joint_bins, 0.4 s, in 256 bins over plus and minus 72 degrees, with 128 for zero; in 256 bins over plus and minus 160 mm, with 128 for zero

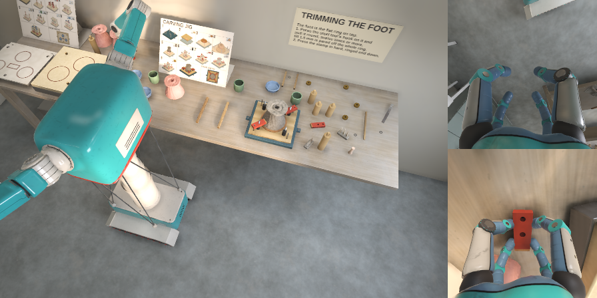R joints 31 102 -72 86 111 -49 -44, 291 -668 12, 0 0 -100, 86 51 0, 37, tips 0 -25 122, 26 0 122, 0 25 122, -25 0 122. L joints 63 93 -57 127 -82 85 -104, 353 376 185, 0 1 -100, -89 -45 0, 53, tips 0 33 123, 33 0 123, 0 -33 123, -33 0 123. Torso joints 400. Base. Camera -680 537 1256, 15 -50 -86, -96 -28 0

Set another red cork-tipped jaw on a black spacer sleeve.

131 139 133 135 132 119 128 45 128 128 128 128 128 128 128 128 128 128 128 128 128 128 128 128 128 128 128 107 128 128 128 128 128 128 128 128 128 128 128 128 128 128 128 128
